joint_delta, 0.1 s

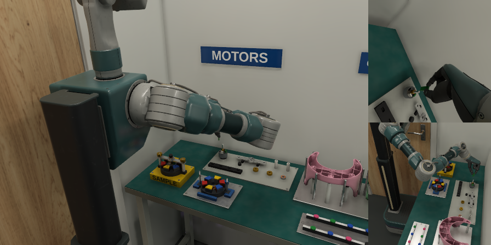R joints 58 34 -75 99 21 -74 41, 607 -80 125, 17 -32 -93, 94 35 5, 0, tips 15 37 124, 16 59 126, 7 45 63, -10 42 56, -22 42 51. Torso joints 770. Base. Camera -541 -541 737, 80 44 -41, 46 -89 -7

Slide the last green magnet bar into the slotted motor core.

R478440501428445432595500t501512496i502488496m500500500r500501500l500500500 B500500500
